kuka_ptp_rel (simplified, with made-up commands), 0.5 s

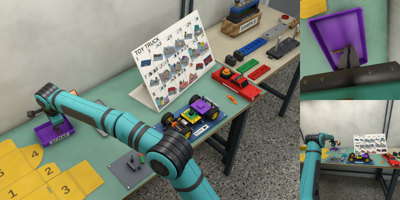R joints -28 35 63 -5 69 111, 940 440 38, 23 3 -97, 96 13 23, 5. Camera -89 504 1098, 64 -33 -70, -47 -88 -1

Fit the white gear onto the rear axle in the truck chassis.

PTP_REL {A1 0.01, A2 -0.06, A3 -0.05, A4 -0.02, A5 0.19, A6 -0.02}
GRIP(19.6)
